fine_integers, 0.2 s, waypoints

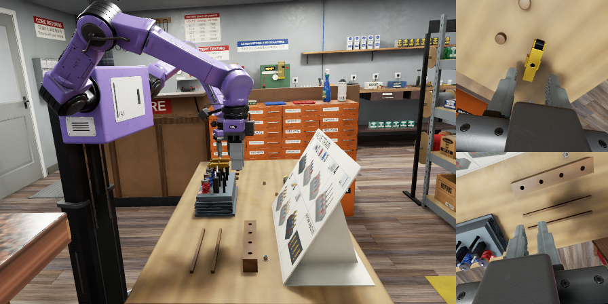R 578 -245 229, 0 0 -100, 8 -100 0, 18. L 352 411 80, -4 4 -100, -76 -65 1, 42. Base. Camera 782 -1055 474, -26 93 -25, 96 26 -5
57829,-24462,22938,-31381,-1290,10,1755,35163,41080,7958,-28324,13109,849,4181,0,0,0

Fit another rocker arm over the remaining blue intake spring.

57896,-24479,22888,-31388,-1299,4,1755,35176,40909,7885,-27696,14743,-22,4181,-4,-1,2
